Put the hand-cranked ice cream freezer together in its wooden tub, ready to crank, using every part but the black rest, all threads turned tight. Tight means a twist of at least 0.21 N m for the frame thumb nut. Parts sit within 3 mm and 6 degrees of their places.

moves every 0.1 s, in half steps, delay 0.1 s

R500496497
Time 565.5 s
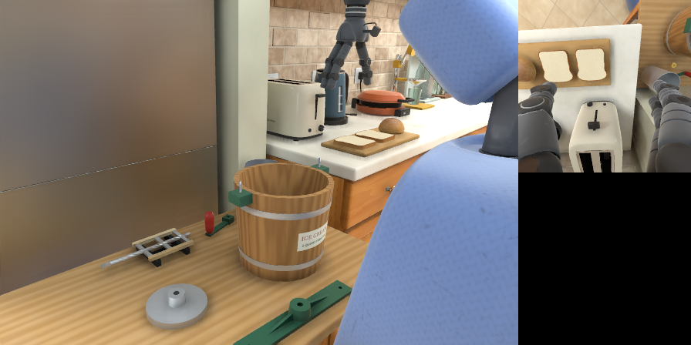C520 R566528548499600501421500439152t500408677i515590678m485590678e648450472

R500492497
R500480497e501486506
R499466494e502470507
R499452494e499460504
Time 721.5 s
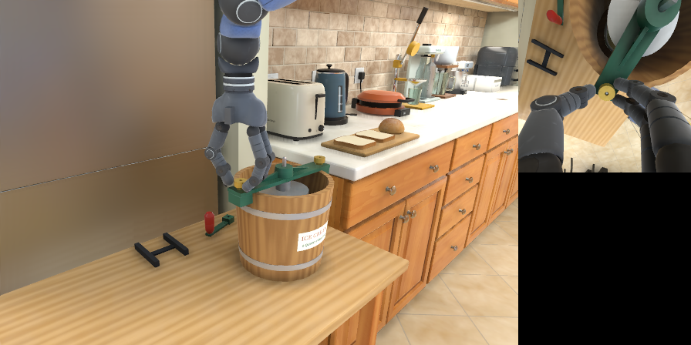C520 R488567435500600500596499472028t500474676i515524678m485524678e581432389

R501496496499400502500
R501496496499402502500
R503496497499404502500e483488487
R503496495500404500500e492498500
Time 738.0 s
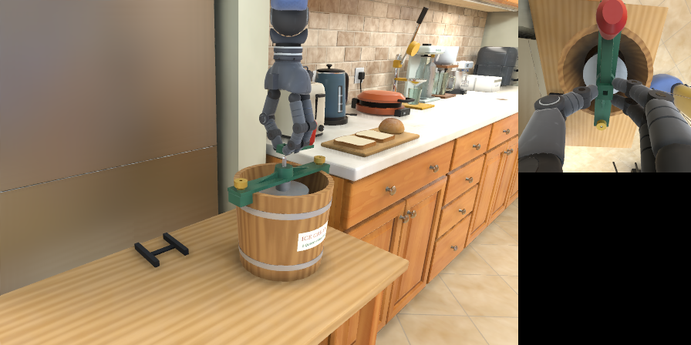C520 R513554457500600500570500428019t500479676i515521678m485522677e602440393

R501502496m500483494
R501506496
R501508496
R501508498
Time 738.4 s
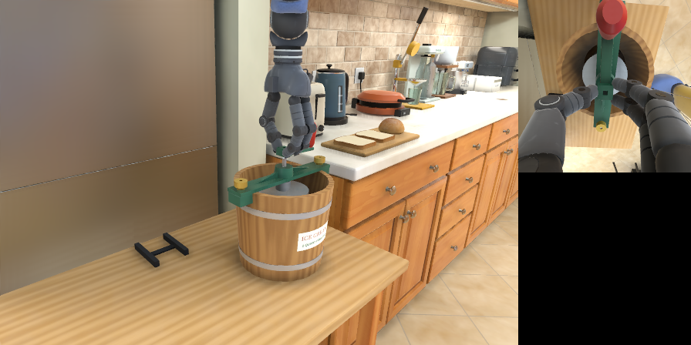C520 R512556457500600500570500428019t500479676i515521678m485522677e602440394

R501506498
R501506496
R501506496
R501508498
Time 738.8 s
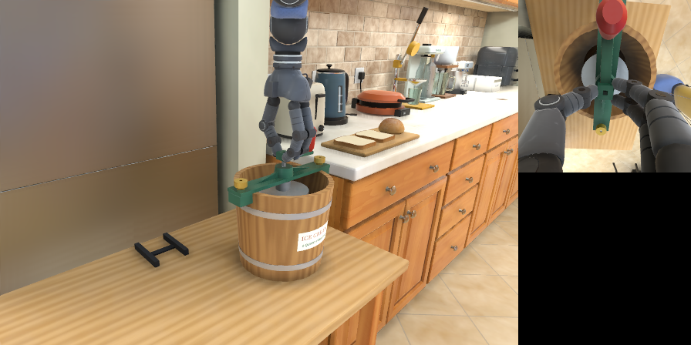C520 R512558457500600500570500428019t500479676i515521678m485522677e603441395

R501508498
R501506496
R503506497
R503506497
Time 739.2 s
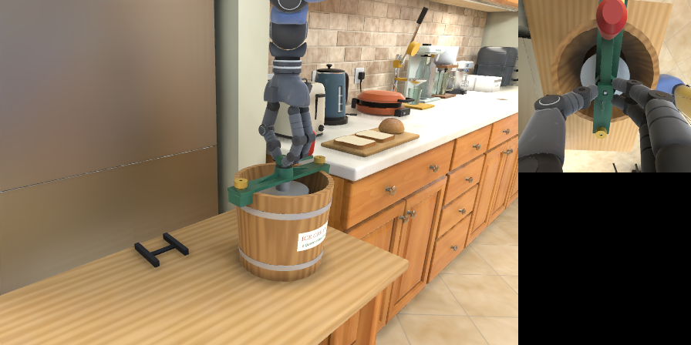C520 R512561457500600500570500428019t500479676i515521678m485522677e603443396

R501504498
hold
R501496498
hold
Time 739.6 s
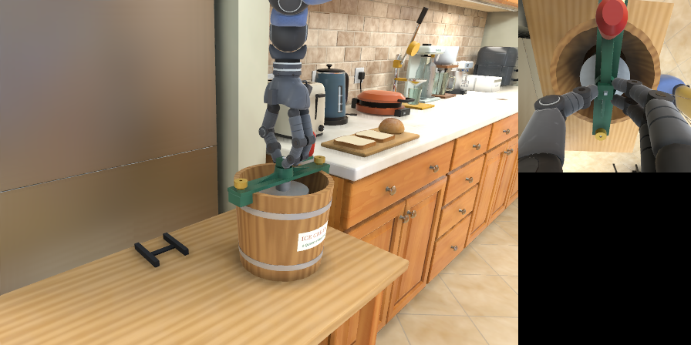C520 R512562457500600500570500428019t500479676i515521678m485522677e603443397

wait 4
Rt500522490m500484494
Rt500511496i500490497m500492498
R501496496500500500500t500499500i500500501m500500501
Rt500498500i500502500m500502500
Rt500498500i500503500m500503500
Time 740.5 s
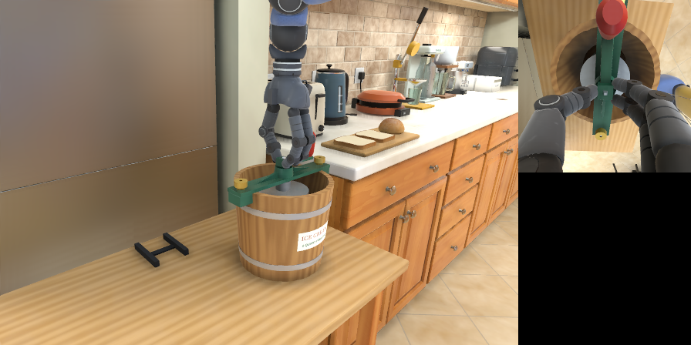C520 R512561457500600500570500428021t500478676i515522678m485522678e603443397

Rt500497499i500504499m500504499
R501494498t500491500i500509500m500509500
R502480499t500487500i500511500m500511500
R503462497
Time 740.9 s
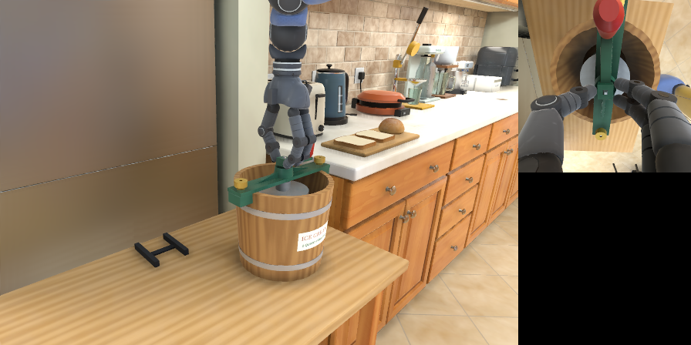C520 R512561457500600500570500428030t500474676i515526678m485527678e602443396

R501442496e496490491
R499430498e502500499
R501422498e498492493
R501416498e485476479
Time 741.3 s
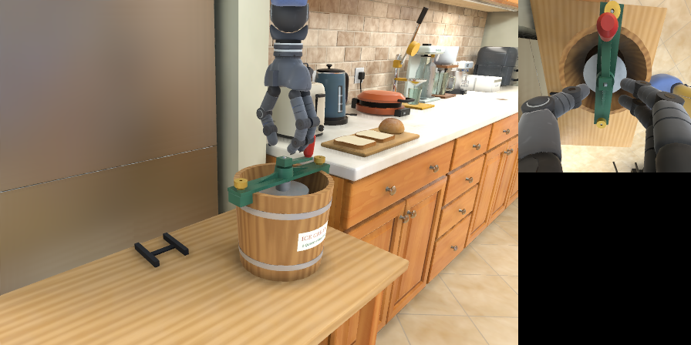C520 R512550457500600500570500428049t500463676i515535678m485536678e604441394

R501420496
R499430496
R501446498
R502460499
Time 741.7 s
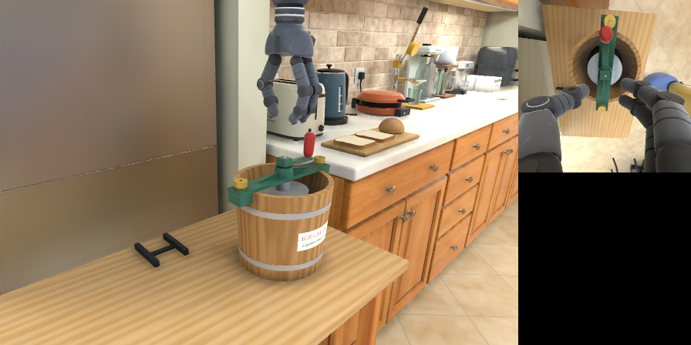C520 R512534457500600500570500428050t500463676i515535678m485536678e601434387

R502478499
hold
hold
hold
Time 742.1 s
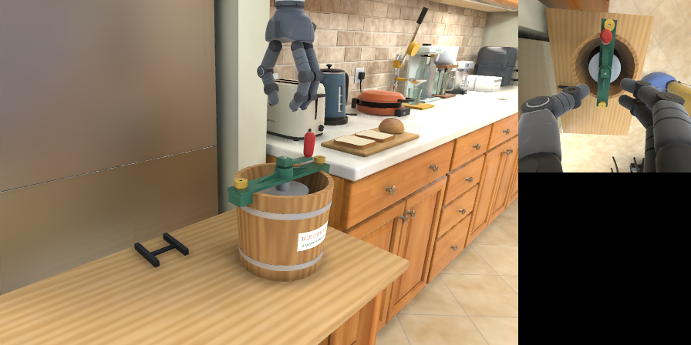C520 R513529457500600500570500428050t500463676i515535678m485536678e600432385

hold
hold
hold
hold
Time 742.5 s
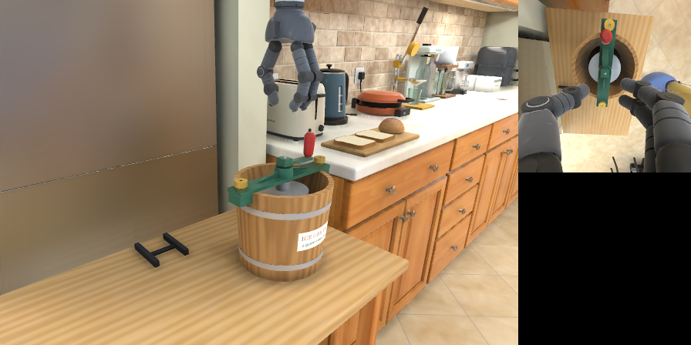C520 R513529457500600500570500428050t500463676i515535678m485536678e600432385

hold
hold
hold
hold
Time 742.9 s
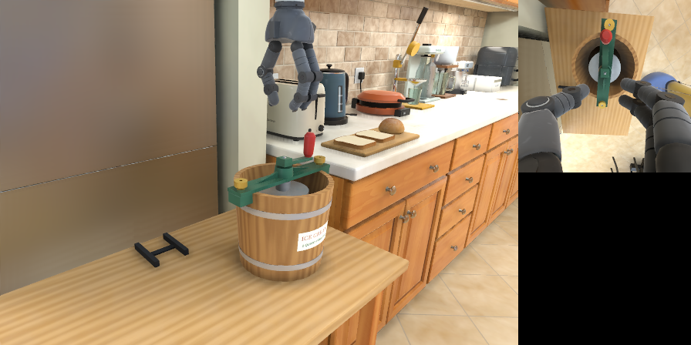C520 R513529457500600500570500428050t500463676i515535678m485536678e600432385

done
